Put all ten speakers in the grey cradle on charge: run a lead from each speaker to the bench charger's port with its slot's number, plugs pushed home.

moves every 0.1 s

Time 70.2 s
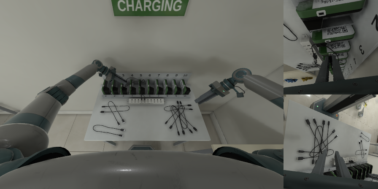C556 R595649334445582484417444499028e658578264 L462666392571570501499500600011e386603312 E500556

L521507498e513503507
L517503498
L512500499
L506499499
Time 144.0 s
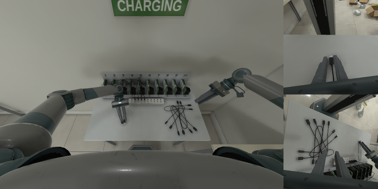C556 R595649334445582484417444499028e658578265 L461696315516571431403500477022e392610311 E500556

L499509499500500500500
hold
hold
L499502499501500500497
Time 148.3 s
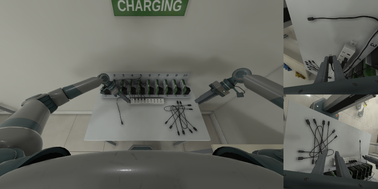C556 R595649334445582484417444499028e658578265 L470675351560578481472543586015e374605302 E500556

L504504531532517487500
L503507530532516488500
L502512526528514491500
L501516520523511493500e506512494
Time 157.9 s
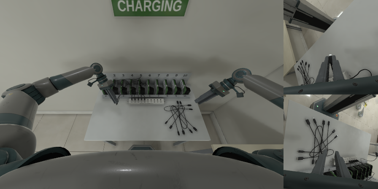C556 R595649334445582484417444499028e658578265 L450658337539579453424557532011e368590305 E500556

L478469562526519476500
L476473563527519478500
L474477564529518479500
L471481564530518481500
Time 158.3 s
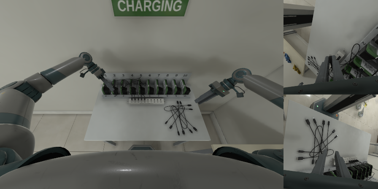C556 R595649334445582484417444499028e658578265 L441648362554579470455557569011e366587306 E500556

L469485564531518482500
L467490563532518484500
L464495561533517486500e512499512
L458502553533516488500
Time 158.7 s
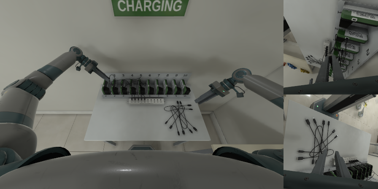C556 R595649334445582484417444499028e658578264 L429645384564575487482532593011e369587308 E500556

L453510543532515490500
L451522526526512492500
L452534512520509495500
L459542500513505497500
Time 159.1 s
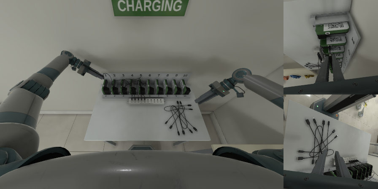C556 R595649334445582484417444499028e659578264 L412652393571571499498504600011e372589310 E500556

L470545494
L482541493503501500500
L491534494
L497523497
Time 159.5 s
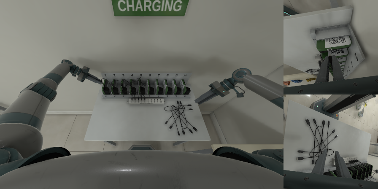C556 R595649334445582484417444499028e659578264 L406665391571570501499500600011e376594311 E500556

L499514498
L500507498
hold
hold
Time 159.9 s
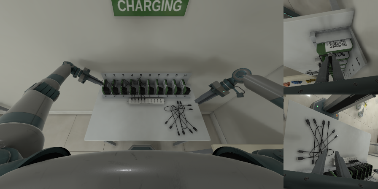C556 R595649334445582484417444499028e659578264 L406669391571571501499500600011e379595312 E500556

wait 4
L501498497
hold
hold
hold
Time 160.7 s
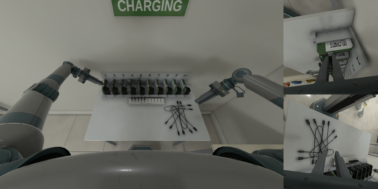C556 R595649334445582484417444499028e659578264 L406669391571571501499500600011e378596311 E500556

hold
L500500498
L500502499501499500500
L501504499
L500505498
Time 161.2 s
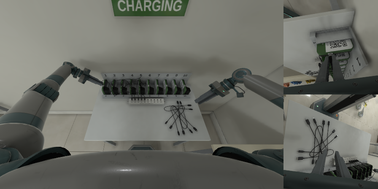C556 R595649334445582484417444499028e659578264 L406670391571571502498499600011e378596311 E500556

L500504498501500500500
L500504498
L500505499
L500507499
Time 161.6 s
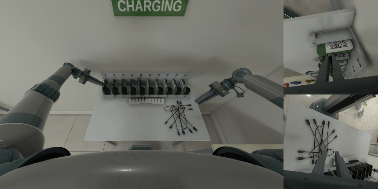C556 R595649334445582484417444499028e658578265 L406670391571570502498499600011e379597312 E500556

L500509499
L500511499
L500512498
L499500500500500500500
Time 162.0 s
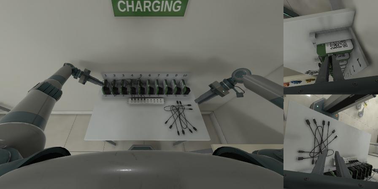C556 R595649335445582484417444499028e658578266 L405671392572569502499498600011e381596314 E500556

L499500499500500501500
hold
hold
hold
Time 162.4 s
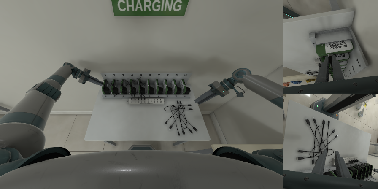C556 R595649334445582484417444499028e658578265 L406670391572570502499499600011e380596312 E500556

hold
L500501498500500501500
L500499498500500503500
L500497498500500504500
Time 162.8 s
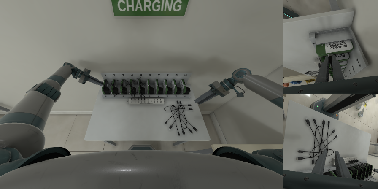C556 R595649334445582484417444499028e658578265 L406670391571570502499499600011e379597312 E500556

L500497497
L499496497
hold
L500498498
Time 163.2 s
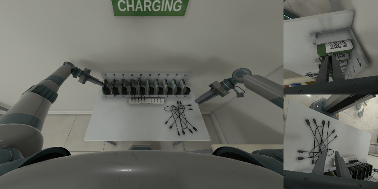C556 R595649334445582484417444499028e659578264 L406670391569572502499499600011e376596309 E500556

L500500498
L500503498
L500504498
L500505498
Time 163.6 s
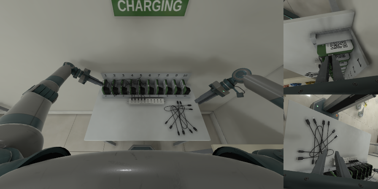C556 R595649334445582484417444499028e659578265 L405670391570572502498499600011e377597310 E500556

L500506498
L500508498
L500510498
L499500499500500500500
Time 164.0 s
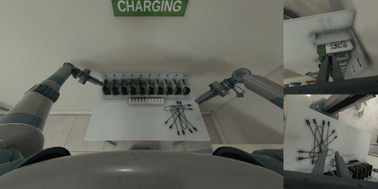C556 R595649334445582484417444499028e658578265 L405670392570571502499498600011e378597312 E500556

L500500499500500501500
hold
hold
hold
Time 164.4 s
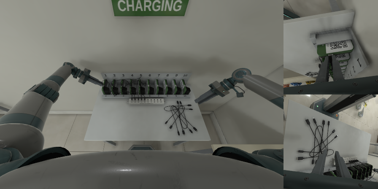C556 R595649334445582484417444499028e659578265 L406670391570571502499499600011e378597310 E500556

hold
hold
L500499498500500501500
L500497498
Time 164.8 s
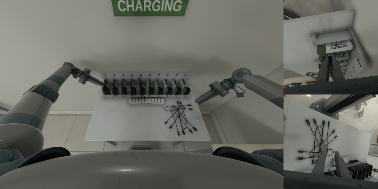C556 R595649334445582484417444499028e658578265 L405670391569572502499499600011e377597310 E500556

L501496498500500500500
L503496499
L503497499
L503499499
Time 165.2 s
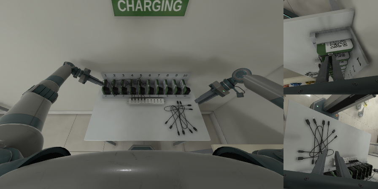C556 R595649334445582484417444499028e659578264 L406670391570572502499499600011e377597309 E500556

L501501499
L500503499
L500504498
L500504498
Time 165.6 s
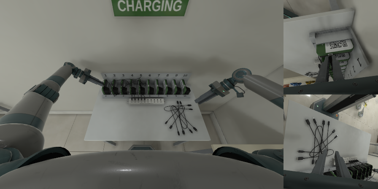C556 R595649334445582484417444499028e659578265 L407670391570571502499499600011e378597310 E500556

L499505498
L499507498
L499508498
L499509498
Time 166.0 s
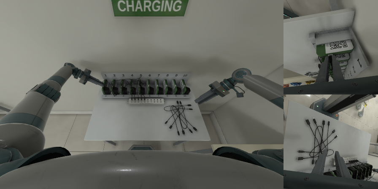C556 R595649334445582484417444499028e658578265 L406671392571571502499498600011e379597311 E500556

L500509498
L499500499500500500500
L500499498500500501500
hold
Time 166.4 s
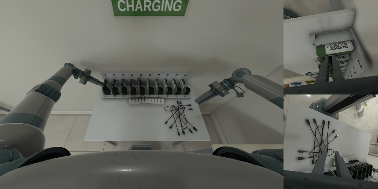C556 R595649334445582484417444499028e658578264 L407672391570571502499499600011e379597311 E500556

hold
hold
hold
hold
L500499498499500500500
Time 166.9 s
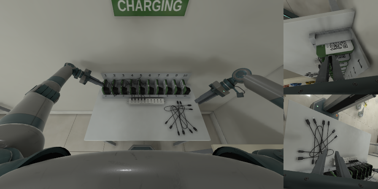C556 R595649334445582484417444499028e659578264 L407672391570571502499498600011e378598310 E500556

L500500498
hold
L500501498
L500502498
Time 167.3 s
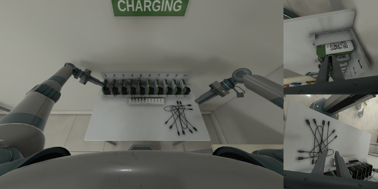C556 R595649334445582484417444499028e659578264 L407672391570571501499499600011e379597311 E500556

L500504498
hold
L501505498
hold
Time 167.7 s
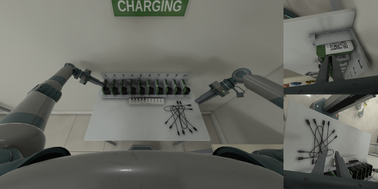C556 R595649334445582484417444499028e658578265 L406672391571571502499499600011e380598312 E500556

hold
R497503494498499498500 L500502498
R495508487495498496500 L499499498500500501513
R490517476491496492500 L499498498
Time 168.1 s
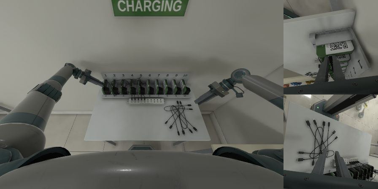C556 R595650332447583482416446499028e658579265 L406672391570571501499499600024e380598312 E500556

R486524465486494488500 L499496499
R482533453482492483500 L496494498500500500500
R480540447479491480500 L492491498
R479545445478490478500 L484483498
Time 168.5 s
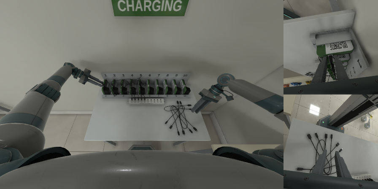C556 R590659321461585465409459501028e654586271 L406671391570571501499499600024e379597311 E500556

R480548446478490477500 L477475498499499500500
R482551451480490477500 L471467495497497500500
R484552457481490479500 L469462490493494501500
R488548466485491482500 L475462481488490502500
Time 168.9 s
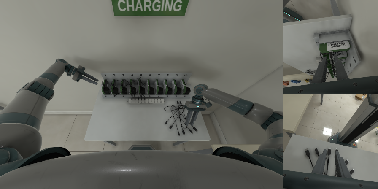C556 R583679301492579439401487496028e642602280 L396661390570572501495503600024e374592309 E500556

R491541476489493486500e466530524 L483465471483485503503
R496530486494496491500e477517518 L495474460478481504500e458491460
R498519493497498495500 L505480453475477504500e459491458
R500509497 L513486449473475505500e464490458
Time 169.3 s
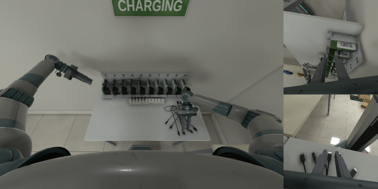C556 R582691295506572430400500491028e634610286 L393651379566575499474525593027e359588295 E500556

L517490447472475505500e470490462
R501501500 L518493447473474505500
L519496448473474506500
L519497448474474506500
